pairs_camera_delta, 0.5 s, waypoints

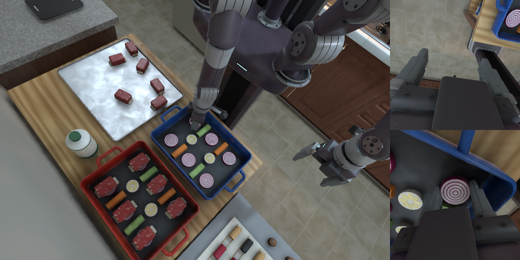R 2 -37 850, -16 40 90, 21 -88 43, 52. L 351 117 610, -15 41 90, -68 -70 21, 94. Base. Camera 774, 15 -41 -90

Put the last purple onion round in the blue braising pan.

R: position x=+0 y=+1 z=+3 rotation rx=-0.2 ry=+0.3 rz=-0.1 grip=-3 | L: position x=+0 y=+0 z=+0 | base forward=+0 left=+0 turn_left=+0.0
